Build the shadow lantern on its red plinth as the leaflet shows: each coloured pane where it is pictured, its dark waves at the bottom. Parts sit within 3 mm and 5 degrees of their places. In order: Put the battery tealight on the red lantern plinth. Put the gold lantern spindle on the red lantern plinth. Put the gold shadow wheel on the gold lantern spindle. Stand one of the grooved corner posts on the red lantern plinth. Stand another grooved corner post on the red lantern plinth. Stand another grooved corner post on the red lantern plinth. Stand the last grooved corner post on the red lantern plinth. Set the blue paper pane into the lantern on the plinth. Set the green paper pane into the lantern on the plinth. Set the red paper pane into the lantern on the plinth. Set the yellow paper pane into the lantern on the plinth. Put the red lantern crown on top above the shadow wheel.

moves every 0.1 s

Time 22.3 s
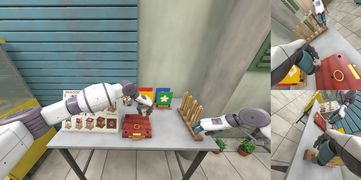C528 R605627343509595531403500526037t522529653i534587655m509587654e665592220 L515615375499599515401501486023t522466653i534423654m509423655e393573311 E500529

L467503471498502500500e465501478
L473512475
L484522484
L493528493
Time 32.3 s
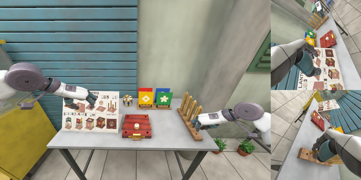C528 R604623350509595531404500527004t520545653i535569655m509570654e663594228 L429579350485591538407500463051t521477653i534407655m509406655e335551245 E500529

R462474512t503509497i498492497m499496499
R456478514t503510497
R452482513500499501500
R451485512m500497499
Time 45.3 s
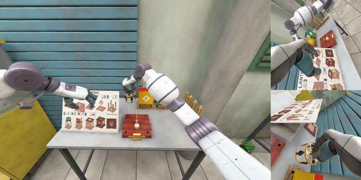C528 R491592413510591541402501522006t522545653i534572654m509572655e579592318 L429578350486591538407501463051t521477653i534407655m509406655e335550245 E500529

R514474456498498500500
R514475456498497500500
R514476455
R515478454499498500500
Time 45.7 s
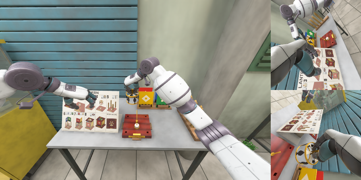C528 R496582396509591541402501519006t522545653i534572654m509572655e589593314 L429578350486591538407501463051t521477653i534407655m509406655e335550244 E500529

R515480453499497500500
R515484453
R514488456498498499500
R511499466
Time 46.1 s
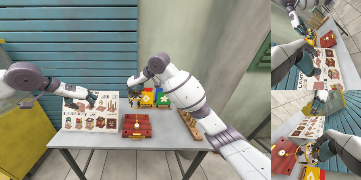C528 R503575374508591541401502515006t522545653i534572654m509572655e599595310 L429578350486591538407501463051t521477653i534407655m509406655e335550245 E500529

R507509476498499500500
R504521488
R502528497
R500532500
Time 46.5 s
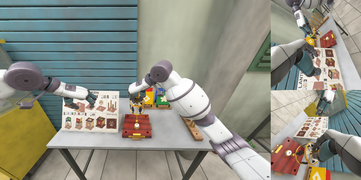C528 R505584370507591540401502515006t522545653i534572654m509572655e603600305 L429578350486591538407501463051t521477653i534407655m509406655e335550245 E500529

R500531500
R500525500
R500518499
R500509499
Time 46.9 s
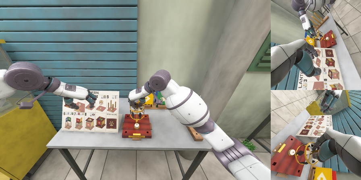C528 R505594369507592540401502515006t522545653i534572654m509572655e605606300 L429578350485591538407500463051t521477653i534407655m509406655e335550245 E500529

R500503500
hold
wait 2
R500501500
R499503501501500501500
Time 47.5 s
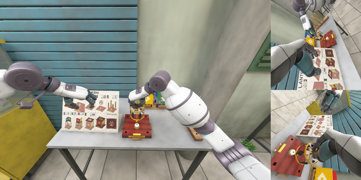C528 R505595370507591540401501515006t522545653i534572654m509572655e605607300 L429578350485591538407500463051t521477653i534407655m509406655e335550245 E500529

R499504501501500502500
R500505500
R501506500
R500506500
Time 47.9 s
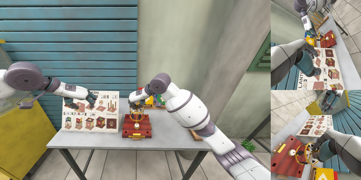C528 R504597370506591540401500515006t522545653i534572654m509572655e606608298 L429578350485591538407500463051t521477653i534407655m509406655e335550245 E500529

R500505500
R500505500
R500505500
R500505500
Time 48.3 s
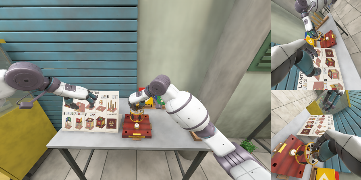C528 R504599370506591541401500515006t522545653i534572654m509572655e606610297 L429578350485591538407500463051t521477653i534407655m509406655e335550245 E500529

R500506500
R500506500
R500505500
R500505500
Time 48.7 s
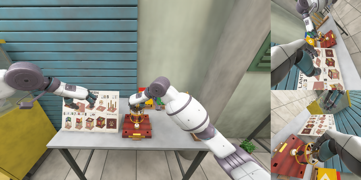C528 R504602370506591540401500515006t522545653i534572654m509572655e606611296 L429578350485591538407500463051t521477653i534407655m509406655e335550245 E500529

R500505500
R500505500
R500504500
hold
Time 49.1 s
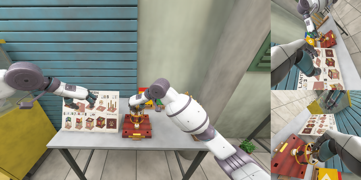C528 R504603370506591541401500515006t521545653i534572654m509572655e607612295 L429578350485591538407500463051t521477653i534407655m509406655e335550245 E500529

hold
Rt501506498i499497499m499496498
R500500501t501500500i500499500m500499500
Rt500499500i500501500m500501500
R500500500
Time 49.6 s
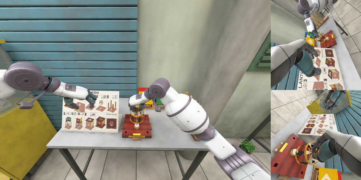C528 R504603370506591541401500515008t522543653i534572655m509573655e607612295 L429578350485591538407500463051t521477653i534407655m509406655e335550245 E500529

Rt500500499i500502500m500501500
Rt500499500i500502500m500502500
Rm500501500
R500495500t500496500i500505500m500505500
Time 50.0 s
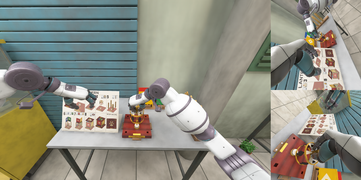C528 R504603370506591540401500515011t522542653i534574654m509575655e607612295 L429578350485591538407500463051t521477653i534407655m509406655e335550245 E500529

R500488500t500493500i500507500m500507500
R500478500t500490500i500510500m500509500
R500470500t500489500i500511500m500510500
R501466499t500488500i500511500m500510500
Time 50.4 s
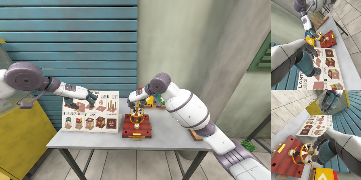C528 R504594370506591541401500515031t521533653i534585654m509584655e606607299 L429578350485591538407500463051t521477653i534407655m509406655e335550245 E500529

R504466498t500489500i500510500m500510500
R515470495501499500500i500506500
R528476492503499499500
R540485489504499499500
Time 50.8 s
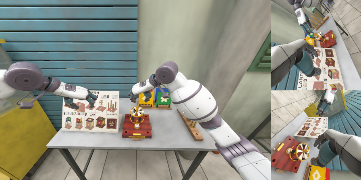C528 R511582368506590543401500514051t521522653i534594654m509594655e610601301 L429578350486591538407501463051t521477653i534407655m509406655e335550244 E500529

R546491488504498500500
R550496488504498500500
R551499489504498499500
R550500490504498499500
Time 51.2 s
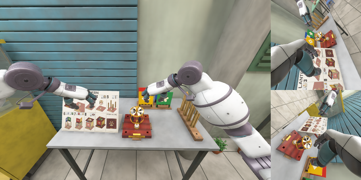C528 R532579363505587549401499511052t521522653i534594654m509594655e627600288 L429578350486591538407501463051t521477653i534407655m509406655e335550244 E500529

R550500490503498499500
R551501491503499499500
R552501492504499499500
R552501493504498499500
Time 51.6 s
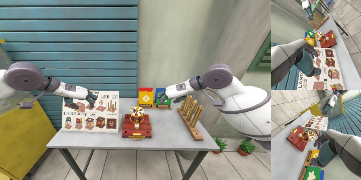C528 R554579359504584554400500508052t521522653i534594654m509594655e644598271 L429578350486591538407501463051t521477653i534407655m509406655e335550244 E500529

R551501494504498499500e527495458
R551501495504499499500e524495459
R551502495504499499500
R551502496504499499500
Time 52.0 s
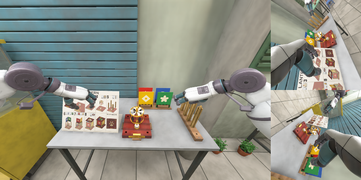C528 R574579357503581559400500505052t521522653i534594654m509594655e655596252 L429578350486591538407501463051t521477653i534407655m509406655e335551244 E500529

R552503497504499499500
R551507498504498499500e512499465
R549510499504498499500e506504469 Le499497501
R540517500503499499500
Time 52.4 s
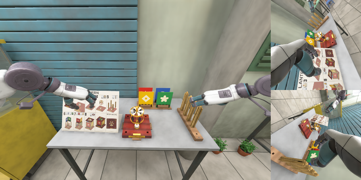C528 R598582356501576565400500502052t521522653i534594654m509594655e661595237 L429578350486591538407501463051t521477653i534407655m509406655e335550245 E500529

R529524501502500499500
R515524501
R505518501
R501510501
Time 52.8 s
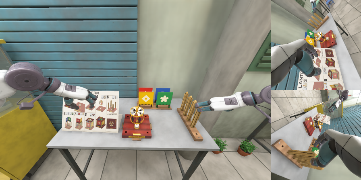C528 R607591357501574567400500501052t521522653i534594654m509594655e659600230 L429579350485591538407501463051t521477653i534407655m509406655e335550244 E500529

hold
hold
hold
hold
R499505503t500504500i500498500m500497500
